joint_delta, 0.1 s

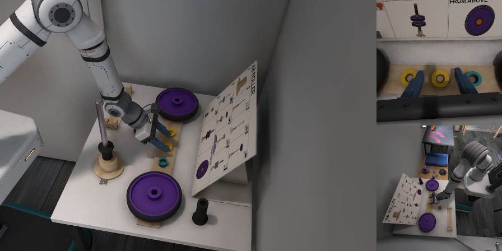R joints -46 49 118 -137 33 -12, 520 355 48, 67 15 -72, 22 -98 0, 59. Torso joints 480. Camera 729 -376 952, -13 67 -73, 96 26 7

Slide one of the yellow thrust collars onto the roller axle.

R501520491488508513489
